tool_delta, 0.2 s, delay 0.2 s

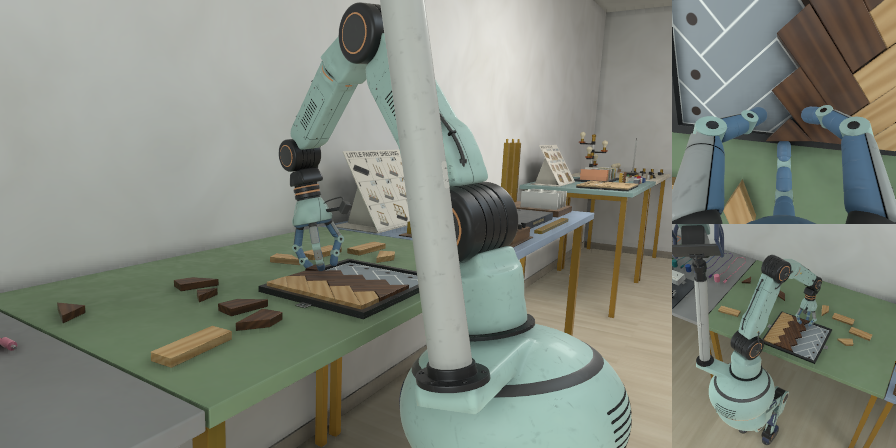R -29 295 1191, 21 97 -12, -85 12 -51, 46, tips 0 -31 147, 27 16 146, -27 16 147. Base. Camera 1130, 0 17 99, 100 -2 0

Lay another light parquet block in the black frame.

R504498501500500500501t500500500i500500500m500500500 B500500500
